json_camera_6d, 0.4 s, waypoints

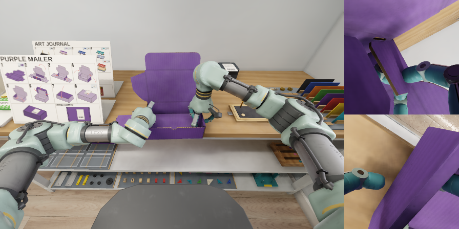R 120 37 628, 0 74 68, -100 2 -1, 41, tips 0 -31 133, 23 14 132, -23 14 131. L -113 -19 639, -1 -32 95, -100 0 -1, 0, tips 0 9 133, 4 -5 132, -6 -5 132. Base. Head 0 43. Camera 474, 0 -73 -68
{"right": {"position": [0.120, 0.037, 0.628], "rotation": [0.023, 0.677, -0.735, -1.000, 0.018, -0.014], "gripper": 0.041, "thumb": [0.000, -0.031, 0.133], "index": [0.023, 0.014, 0.132], "middle": [-0.023, 0.014, 0.131]}, "left": {"position": [-0.113, -0.019, 0.639], "rotation": [-0.004, 0.946, 0.324, -1.000, -0.002, -0.007], "gripper": 0.000, "thumb": [0.000, 0.009, 0.133], "index": [0.004, -0.005, 0.132], "middle": [-0.006, -0.005, 0.132]}, "base": [0.000, 0.000, 0.000], "head": [-0.001, 0.743]}

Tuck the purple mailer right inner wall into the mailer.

{"right": {"position": [0.121, -0.008, 0.588], "rotation": [0.022, 0.677, -0.736, -1.000, 0.017, -0.014], "gripper": 0.046, "thumb": [0.000, -0.032, 0.132], "index": [0.027, 0.016, 0.133], "middle": [-0.027, 0.016, 0.132]}, "left": {"position": [-0.113, -0.016, 0.643], "rotation": [-0.007, 0.941, 0.339, -1.000, -0.003, -0.012], "gripper": 0.005, "thumb": [0.000, -0.005, 0.121], "index": [-0.012, 0.007, 0.115], "middle": [0.011, 0.006, 0.116]}, "base": [0.000, 0.000, -0.001], "head": [-0.002, 0.743]}
